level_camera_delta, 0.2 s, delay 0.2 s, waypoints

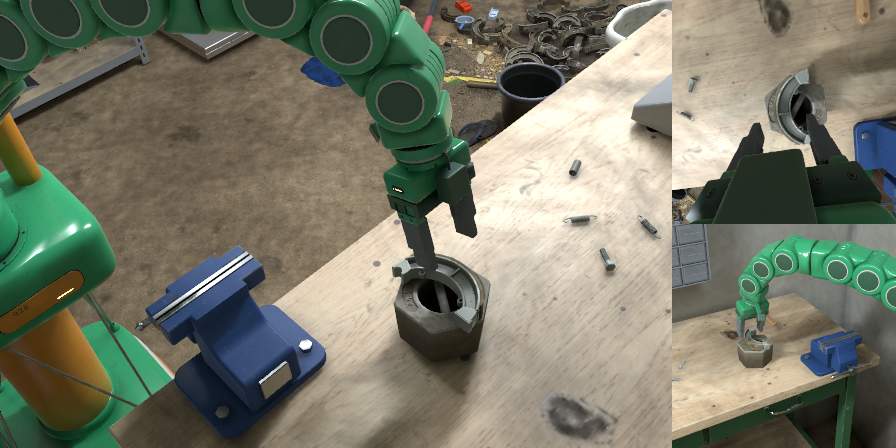R 67 625 578, 18 97 -18, -74 1 -68, 62. Camera 763, -7 71 70, 99 11 0

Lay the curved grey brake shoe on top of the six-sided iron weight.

R493454509500499501500
